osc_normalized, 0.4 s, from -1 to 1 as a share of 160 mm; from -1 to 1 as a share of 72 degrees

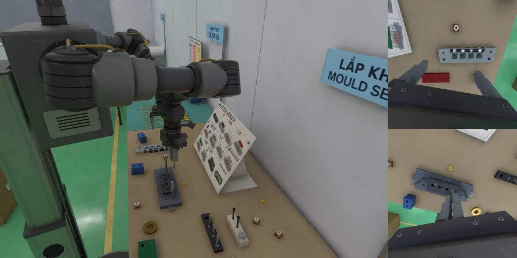R 360 -14 172, 0 0 -100, 32 -95 0, 5. L 439 333 142, 1 0 -100, -90 43 -1, 110. Base. Camera 81 -771 728, 39 80 -46, 90 -44 0

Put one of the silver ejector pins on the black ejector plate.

[-0.094, 0.425, -0.114, 0.000, 0.000, 0.000, 0.99, 0.000, 0.000, 0.000, 0.000, 0.000, 0.000, -1.00, 0.000, 0.000, 0.000]
